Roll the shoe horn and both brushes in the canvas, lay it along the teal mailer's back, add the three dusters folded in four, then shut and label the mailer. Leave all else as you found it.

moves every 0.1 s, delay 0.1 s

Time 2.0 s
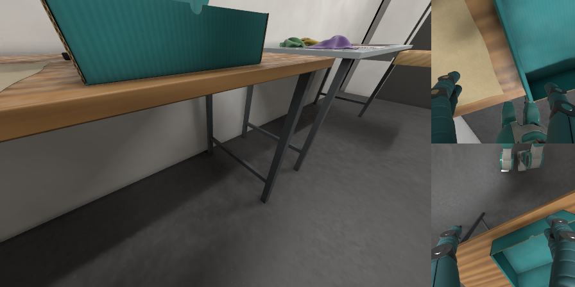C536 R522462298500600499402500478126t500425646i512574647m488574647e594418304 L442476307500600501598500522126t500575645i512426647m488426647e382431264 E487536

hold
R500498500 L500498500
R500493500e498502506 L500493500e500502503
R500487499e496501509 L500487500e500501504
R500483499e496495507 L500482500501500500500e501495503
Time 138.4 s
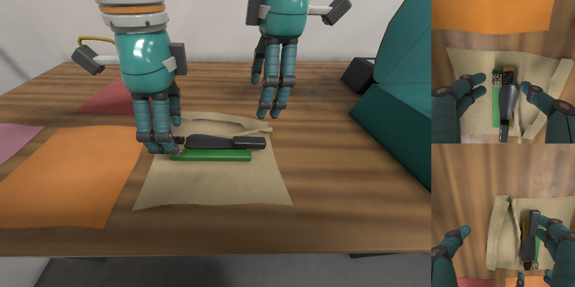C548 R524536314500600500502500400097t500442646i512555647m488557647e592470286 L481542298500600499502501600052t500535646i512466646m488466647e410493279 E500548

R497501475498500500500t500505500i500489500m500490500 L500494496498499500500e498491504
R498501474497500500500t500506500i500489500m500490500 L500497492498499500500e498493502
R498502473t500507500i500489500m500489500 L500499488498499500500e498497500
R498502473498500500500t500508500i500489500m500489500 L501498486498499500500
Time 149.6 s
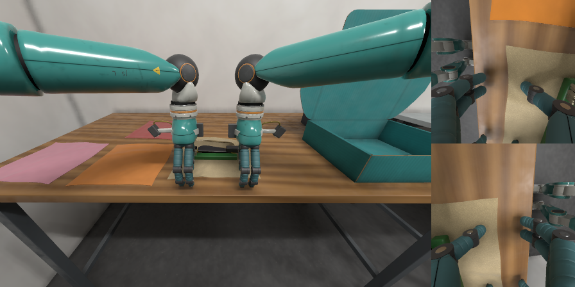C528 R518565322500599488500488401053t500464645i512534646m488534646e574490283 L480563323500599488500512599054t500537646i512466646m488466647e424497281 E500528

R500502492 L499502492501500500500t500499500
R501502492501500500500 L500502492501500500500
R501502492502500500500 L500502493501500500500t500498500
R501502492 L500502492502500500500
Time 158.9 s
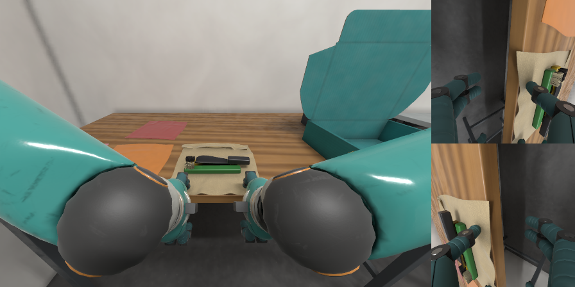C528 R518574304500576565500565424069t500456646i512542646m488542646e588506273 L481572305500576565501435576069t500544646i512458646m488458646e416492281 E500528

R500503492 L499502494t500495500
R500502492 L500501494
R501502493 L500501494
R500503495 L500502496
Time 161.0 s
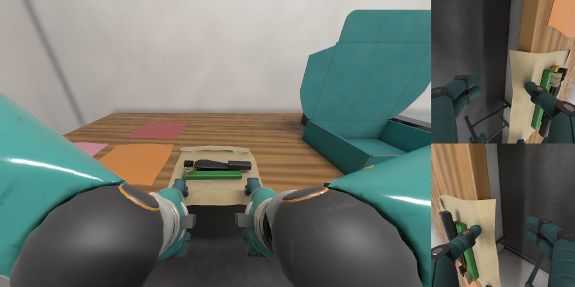C528 R518574300500576565500565424068t500457645i512542646m488542646e588507272 L480572300500576565501435576067t500543645i512458646m488458646e417493281 E500528

hold
hold
R500501499t500505500i500497500m500497500 L499500501t500494500i500503500m500503500
R500500500t500502500i500495500m500495500 L499499502i500505500m500505500
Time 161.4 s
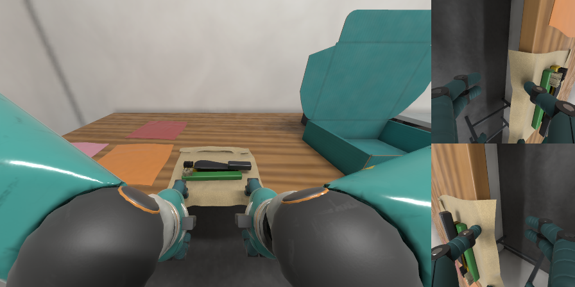C528 R518574299500576565500565424068t500457645i512542646m488542646e588507272 L480572300500576565501435576066t500541645i512458646m488458646e417493281 E500528

R500499502t500501500 L500498504
R500498504t500499500i500495500m500495500 L500498505500499500500t500496500i500505500m500505500
R501498506501500500500t500501500i500499500m500499500 L499498507501499500500t500499500i500500501m500501500
R501499507502500500500t500508500i500496500m500496500 L499499508502500500500t500495500i500504500m500504500
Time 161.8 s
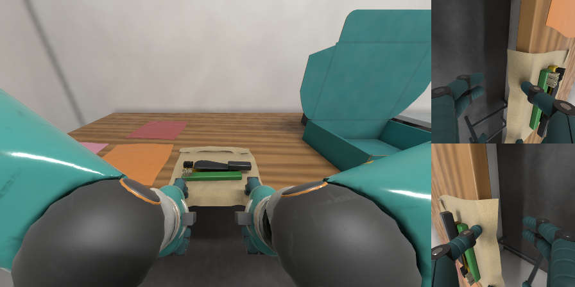C528 R518573300500577564500564423062t500458645i512538646m488537646e588506272 L480571301500576565500435576056t500536645i512463646m488462646e417492281 E500528

R500500508502500500500t500503500m500497500 L499500509502500500500t500499500i500503500
R500500509503500500500t500505500 L499501509502500500500t500494499i500505499m500505499
R500500508503500500500t500506499i500495499m500495499 L500501509503500500500t500502500i500501500m500501500
R500501507502500500500t500515497i500489498m500489498 L500500509503500500500
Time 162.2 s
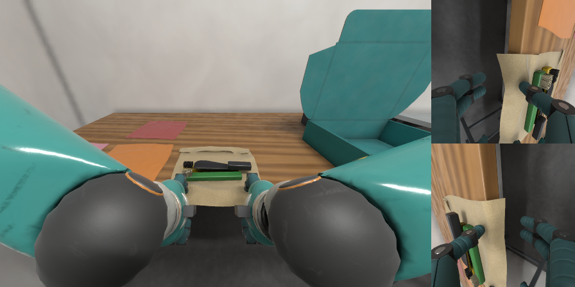C528 R518572304500574567500567426055t500463645i512534646m488534647e588506272 L480570305500574567500433574050t500533645i512466646m488466646e416492281 E500528

R500500508t500503500i500497500m500497500 L500500509
R500500508t500497501i500503501m500503501 L500500509e501495502
R500501508 L500500508
R500501507t500495502 L500500506
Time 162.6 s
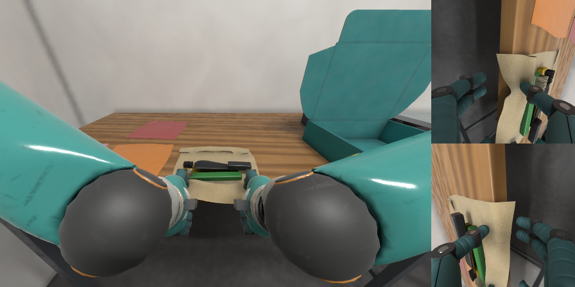C528 R518572308500573569500569427047t500467645i512531646m488531646e588505273 L480570310500572569500431572052t500535645i512466646m488466646e417491282 E500528

R500500505t500498500 L500500505
R500500503t500500501 L500500504
R500500502t500501500
Rt500501500
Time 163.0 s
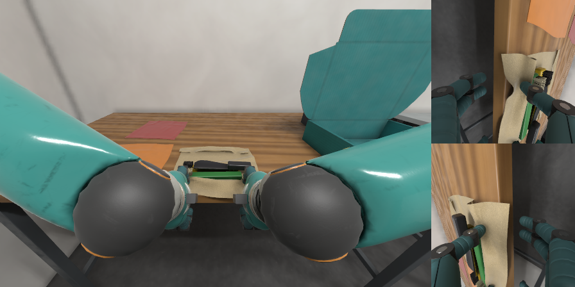C528 R518572310500573569500569427052t500464646i512533647m488533647e588505273 L480570311500572569500431572052t500535645i512466646m488466646e417490282 E500528

hold
hold
R500501500 L500502500
R500502499 L500503499
L500502498
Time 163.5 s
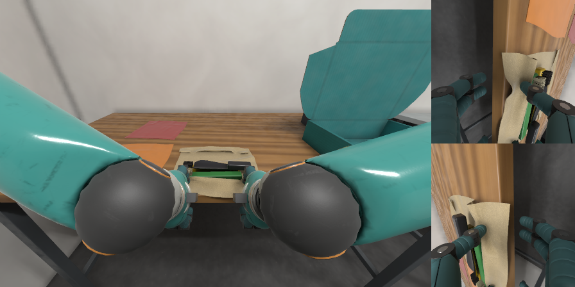C528 R518572310500573569500569427051t500465646i512533647m488533647e588505273 L480570312500572569500431572052t500535645i512466646m488466646e417491281 E500528

R500501498 L500501497
R500500496 L500500495
R500500494 L500500493
R500501494 L500500493
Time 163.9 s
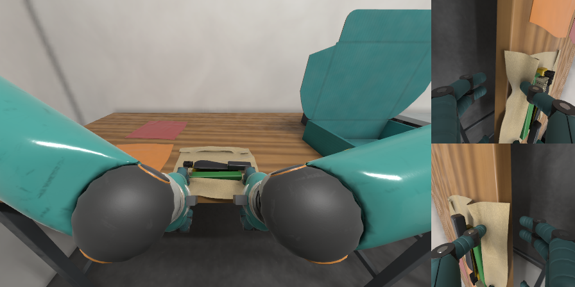C528 R518572309500573568500568427051t500465646i512533647m488533647e588505273 L480571310500572569500431572052t500535645i512466646m488466646e417491281 E500528

R500501495 L500501493
R500500495 L500501493
R500500495 L500500493
R500500495 L500500493
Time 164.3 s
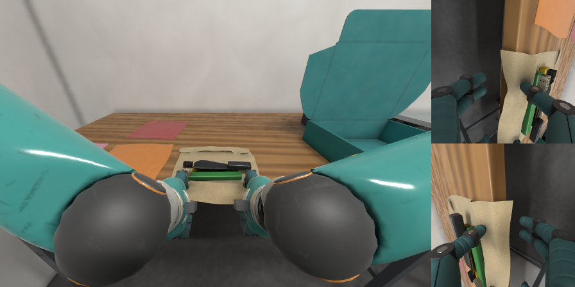C528 R518572306500573568500568427051t500465646i512533647m488533647e588506272 L480571307500572569500431572052t500535645i512466646m488466646e417492281 E500528

R500500495 L500500493
R500501495 L500500494
R500501496 L500500494e502499501
R500500496 L500500495
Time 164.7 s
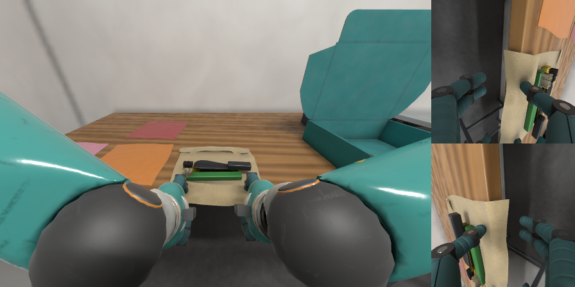C528 R518572304500573569500569427051t500465646i512533647m488533647e588506272 L480571304500572569500431572052t500535645i512466646m488466646e417493281 E500528

R500500497 L500500496
hold
hold
hold
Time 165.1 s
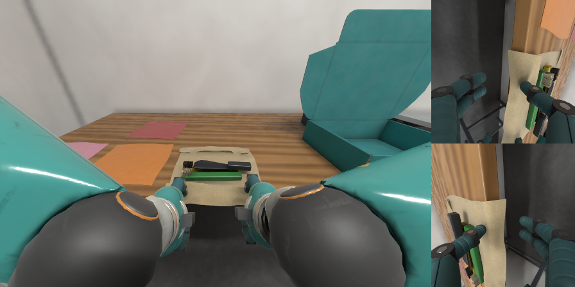C528 R518572303500573568500568427052t500465646i512533647m488533647e588507272 L480571302500572569500431572052t500535645i512466646m488466646e417493281 E500528

R500498499501500500500t500496499i500505500m500505500 L500498500t500504500i500496500m500496500
R500495499t500495499 L500495500
R500494501501500500500t500496500 L500494502i500496500
R500495503 L501495505
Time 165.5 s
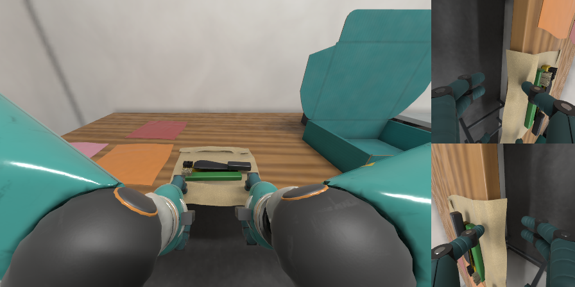C528 R518571303500572569500569428059t500461645i512537647m488537647e588507272 L480569302500572569500431572058t500538645i512463646m488463646e417492281 E500528

R500497504 L501497508
R500498505 L500499510500500499500
R500499507 L500500511
R500500508 L500500511
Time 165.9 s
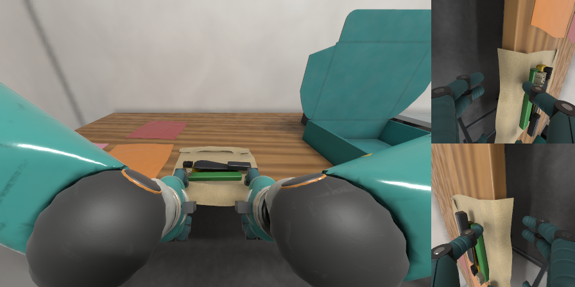C528 R518570305500572570500570428061t500460646i512538647m488538647e588505273 L480568306500572569499431572059t500539645i512462646m488462646e416491281 E500528

R500500509 L501500510
R500500510 L500500509
R500500509 L500500508
R500501506 L500501506e503496502
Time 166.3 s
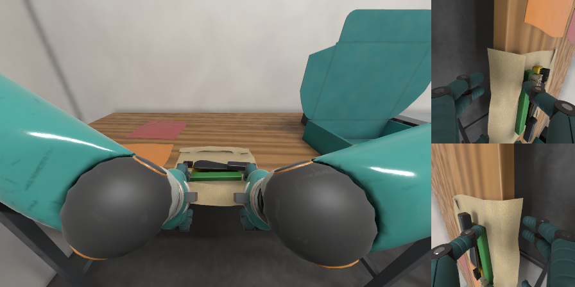C528 R518570309500572570500570428061t500460646i512538647m488538647e588504273 L480568311500572569499431572059t500539645i512462646m488462646e416490281 E500528

R500501503 Le503497502
hold
hold
hold
R500498500t500508500i500492500m500492500 L500498500t500492500i500508500m500508500
